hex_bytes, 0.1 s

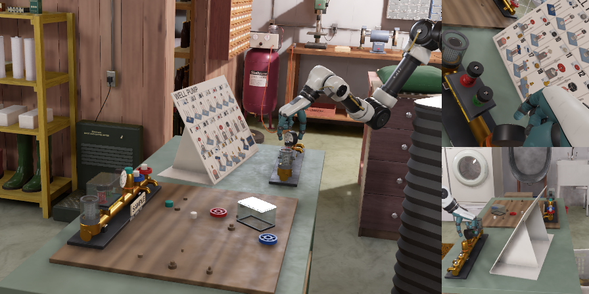R 258 492 1854, 0 100 2, -96 1 -28, 36, tips 15 12 125, 15 81 125, 6 43 73, -10 40 64, -22 39 58. Base. Camera 1482, 1 28 96, 100 -4 0

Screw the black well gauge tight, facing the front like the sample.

8087F980180C80159FA1A800800800800800800800800800800800800800800800800800800
